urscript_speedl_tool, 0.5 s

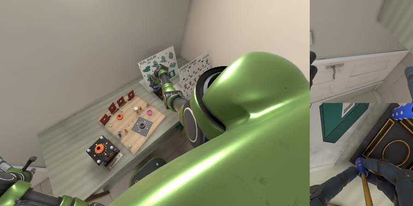R 8 834 697, 9 100 -3, 98 -10 -17, 8, tips 0 -14 145, 12 12 146, -12 11 147. L -641 600 36, -79 47 38, 43 88 -21, 126, tips 0 75 145, 12 -74 147, -12 -74 147. Base. Head -40 57. Camera 901, 0 84 54, 100 0 0

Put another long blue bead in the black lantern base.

speedl(in_tool([0.001, 0.000, -0.008, 0.00, 0.00, 0.00]), a=5) # right
rq_move(231) # right
set_thumb([0.000, -0.018, 0.006]) # right
set_index([0.000, 0.013, 0.003]) # right
set_middle([0.000, 0.017, 0.004]) # right
speedl(in_tool([0.000, 0.000, 0.000, 0.00, 0.00, 0.00]), a=5) # left
rq_move(0) # left
set_thumb([0.000, 0.000, 0.000]) # left
set_index([0.000, 0.000, 0.000]) # left
set_middle([0.000, 0.000, 0.000]) # left
set_base([0.000, 0.000, 0.000])
set_head([0.00, 0.00])
